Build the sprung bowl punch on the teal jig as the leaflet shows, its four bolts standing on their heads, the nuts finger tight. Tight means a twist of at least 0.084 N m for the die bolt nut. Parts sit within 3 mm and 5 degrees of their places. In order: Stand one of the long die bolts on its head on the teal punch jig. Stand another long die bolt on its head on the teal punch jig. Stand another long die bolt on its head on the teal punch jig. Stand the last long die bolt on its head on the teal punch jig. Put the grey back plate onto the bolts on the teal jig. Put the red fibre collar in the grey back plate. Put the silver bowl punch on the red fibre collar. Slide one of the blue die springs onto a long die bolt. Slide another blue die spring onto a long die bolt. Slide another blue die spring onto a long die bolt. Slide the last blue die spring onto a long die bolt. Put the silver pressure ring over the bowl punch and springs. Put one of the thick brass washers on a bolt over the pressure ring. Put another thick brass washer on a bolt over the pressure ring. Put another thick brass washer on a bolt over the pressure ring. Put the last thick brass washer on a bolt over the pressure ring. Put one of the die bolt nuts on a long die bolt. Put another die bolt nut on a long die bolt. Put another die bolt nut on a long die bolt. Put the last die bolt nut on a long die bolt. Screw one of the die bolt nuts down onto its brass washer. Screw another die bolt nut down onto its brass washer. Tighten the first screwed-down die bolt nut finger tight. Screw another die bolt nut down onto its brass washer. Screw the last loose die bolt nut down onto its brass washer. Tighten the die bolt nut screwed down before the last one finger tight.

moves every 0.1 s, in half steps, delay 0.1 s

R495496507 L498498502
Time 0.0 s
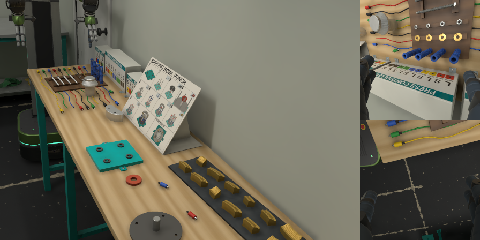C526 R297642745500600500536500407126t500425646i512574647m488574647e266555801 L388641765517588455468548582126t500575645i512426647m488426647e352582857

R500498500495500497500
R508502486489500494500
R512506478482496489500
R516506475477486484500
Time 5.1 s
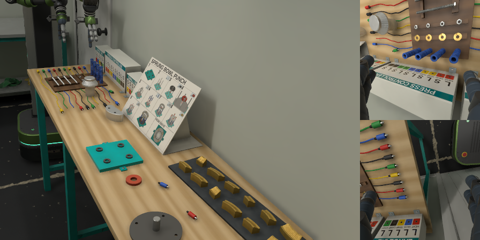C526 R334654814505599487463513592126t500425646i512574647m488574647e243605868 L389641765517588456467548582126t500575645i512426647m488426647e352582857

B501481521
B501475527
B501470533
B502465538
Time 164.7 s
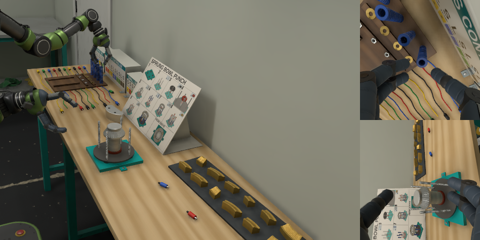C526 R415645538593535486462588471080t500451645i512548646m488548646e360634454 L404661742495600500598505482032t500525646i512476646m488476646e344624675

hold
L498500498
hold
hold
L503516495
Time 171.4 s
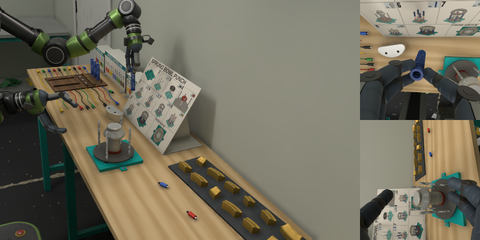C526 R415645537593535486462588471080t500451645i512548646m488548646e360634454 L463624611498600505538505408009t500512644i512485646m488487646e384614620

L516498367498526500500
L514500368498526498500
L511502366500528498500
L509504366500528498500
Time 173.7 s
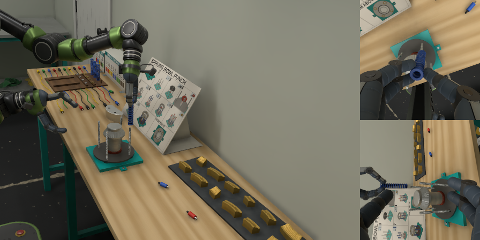C526 R415645537593535486462588471080t500451645i512548646m488548646e360635455 L467632553500600505499505400009t500512644i512485646m488487646e387602591

L496512501507500493500t500488496m500512495
L496518499508502490500
L496518499
L496518499503500495500
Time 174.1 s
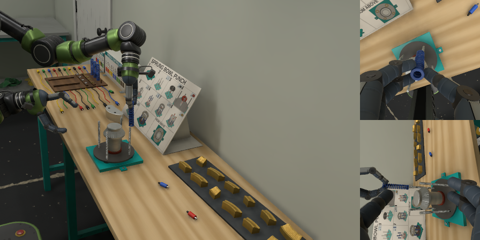C526 R415645537593535486462588471080t500451645i512548646m488548646e360635455 L467635553505600508498508400009t500513645i512486646m488487646e385605589

R496498501 L496516501
L496516503
L496520503
L496520503
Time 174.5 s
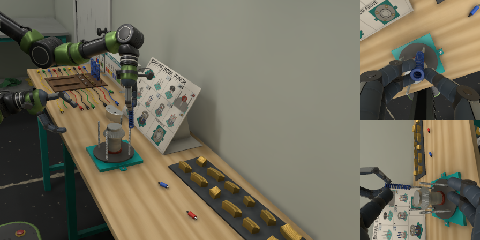C526 R415645537593535486463588471080t500451645i512548646m488548646e360635455 L467636553506599509499509400009t500513645i512486646m488488645e385606589

hold
hold
L496506503
L496492503
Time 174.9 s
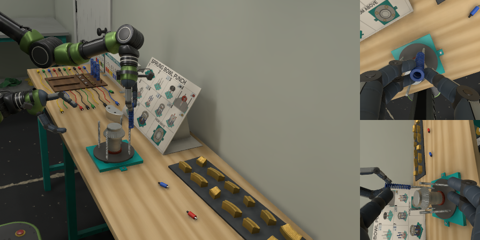C526 R415645537593535486462588471080t500451645i512548646m488548646e360635455 L467637553506599509499509400009t500513645i512486645m488488645e385606589

L496482501m500509496
L496474501
L496474501
hold
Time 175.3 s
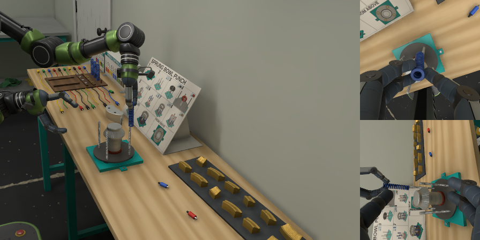C526 R415645537593535486462588471080t500451645i512548646m488548646e360635455 L467634553506599509499509400009t500513645i512486645m488488645e385605589

hold
Lt500486494m500509497
hold
hold
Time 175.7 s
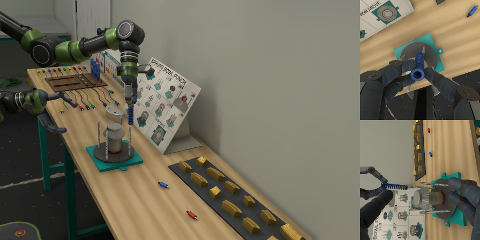C526 R415645537593535486462588471080t500451645i512548646m488548646e360635455 L467633553506599509499509400009t500513645i512486645m488488646e386604589

L496506503494500501500
L494516503490500502500
L495522505490500502500
L496522503
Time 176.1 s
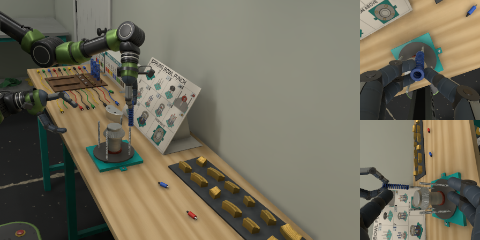C526 R415645537593535486462588471080t500451645i512548646m488548646e360635455 L467635553505600505499505400009t500513645i512486645m488487646e385606591

L496522501
L496520501
L496514501
hold
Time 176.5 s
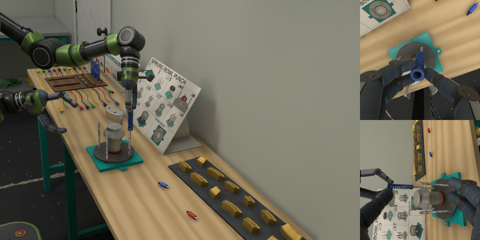C526 R415645537593535486462588471080t500451645i512548646m488548646e360635455 L467639553504600504499504400009t500513645i512486645m488487646e384608591

hold
hold
L496516501
L496534501
L496556501
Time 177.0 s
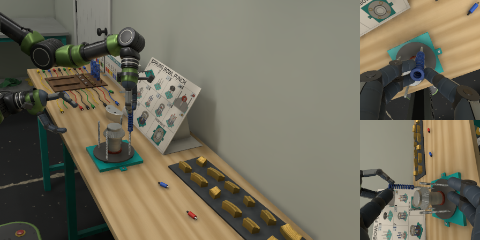C526 R415645537593535486462588471080t500451645i512548646m488548646e360635455 L467641553504600504499504400009t500513645i512486645m488487646e384608591

L496566501
L496572501
L498572500
L496570501
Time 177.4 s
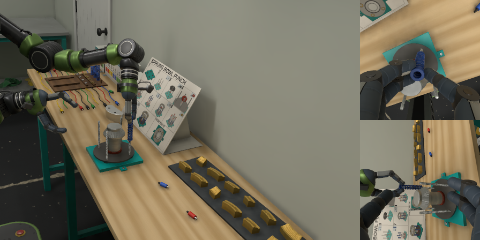C526 R415645537593535486462588471080t500451645i512548646m488548646e360635455 L467652553504600504499504400009t500513645i512486645m488487646e382612592

L496564501
L496552501
L498536500
L496520503
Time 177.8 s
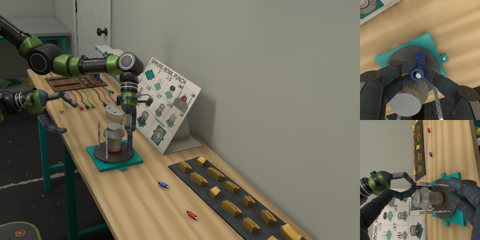C526 R415645537593535486462588471080t500451645i512548646m488548646e360635455 L467663553504600504499504400009t500513645i512486645m488487646e381614592

hold
hold
hold
Lt500493497i500506498m500505498
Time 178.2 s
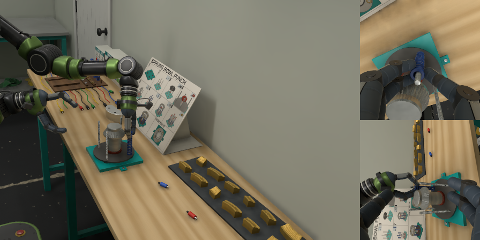C526 R415645537593535486462588471080t500451645i512548646m488548646e360635455 L467665553505600504499504400009t500513645i512486645m488487646e381614592

Lt500499500i500501500m500501500
Lt500501500i500499500m500498500
Lt500502500i500497500m500497500
L498500500t500503500i500496500m500496500
Lt500508499i500493500m500493500
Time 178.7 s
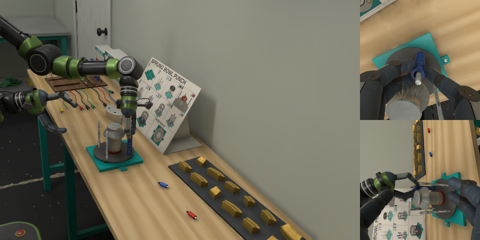C526 R415645537593535486462588471080t500451645i512548646m488548646e360635455 L467665553505600504499504400014t500516646i512483646m488485646e381614592

Lt500508499
Lt500505500i500498501m500496501
hold
hold
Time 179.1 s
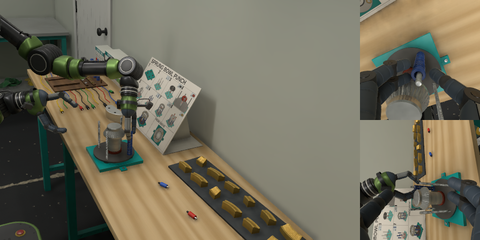C526 R415645537593535486462588471080t500451645i512548646m488548646e360635455 L467665553505600504499504400027t500523646i512479647m488479647e381614592

hold
L496498501
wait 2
L496474501t500502500i500497500m500497500
L495452505
L487436529498494500500
